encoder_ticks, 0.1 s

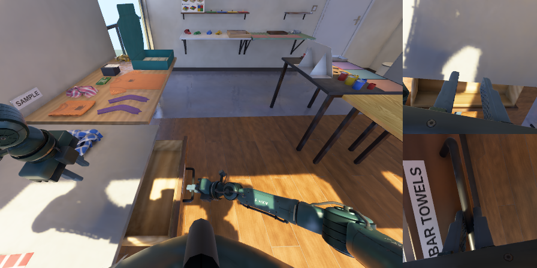R joints 37 22 -79 72 -86 13 23, 468 46 700, 34 78 -52, 0 -56 -83, 12. L joints 72 86 -72 131 79 -80 -45, 371 341 972, 25 -1 -97, 97 0 25, 32. Torso joints 400. Base. Head 0 41. Camera 114 0 1335, 75 0 -66, 0 -100 0
2468,2302,1148,2871,1068,2192,2305,12,2868,3030,1231,3535,2950,1135,1537,32,400,0,0,2048,2047,2519

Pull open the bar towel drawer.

2447,2338,1179,2894,1108,2212,2246,0,2868,3030,1231,3537,2950,1135,1538,32,400,0,0,2048,2047,2519
